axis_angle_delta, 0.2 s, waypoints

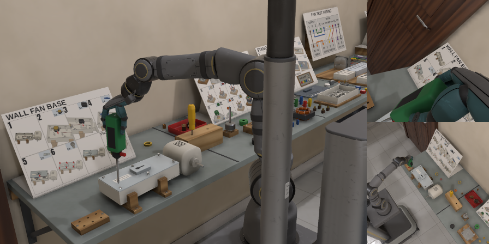R 491 154 274, 5 6 -100, 94 35 7, 36, tips 14 14 105, 17 63 105, 3 63 105. Base. Camera -447 729 703, 69 -62 -36, -68 -73 -5

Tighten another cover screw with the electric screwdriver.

position: 0.1 -2.0 0.5; rotation: -0.01 0.08 -1.00 6.0; gripper: 2.1; thumb: 0.1 3.4 -1.2; index: 0.0 -2.3 -0.7; middle: 0.1 -1.2 -0.4
base: 0.0 0.0 0.0
